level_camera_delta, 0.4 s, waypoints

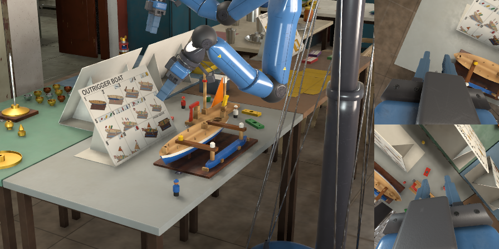R -151 520 2565, -23 97 -12, -45 0 90, 35. L -73 568 1809, -55 82 15, 28 1 96, 30. Base. Camera 901, 0 35 94, 100 0 0

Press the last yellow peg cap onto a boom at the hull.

R500498496500500500500 L500501496500500500500 B525468557
